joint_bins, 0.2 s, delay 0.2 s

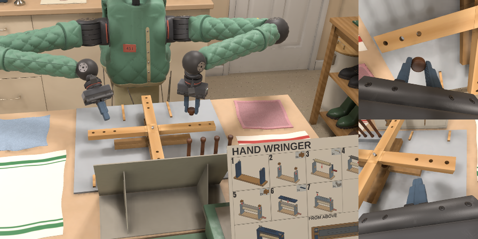R joints 101 59 -94 128 -122 57 56, 748 -172 98, 70 31 -65, 41 -91 0, 0. L joints 111 42 -101 103 -74 90 33, 763 163 117, 0 0 -100, -46 -89 0, 30. Torso joints 501. Base. Camera 2182 -134 1060, -81 14 -56, 15 99 3

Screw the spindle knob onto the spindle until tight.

124 121 127 127 119 132 138 0 125 112 129 116 128 125 123 0 128 128 128 128
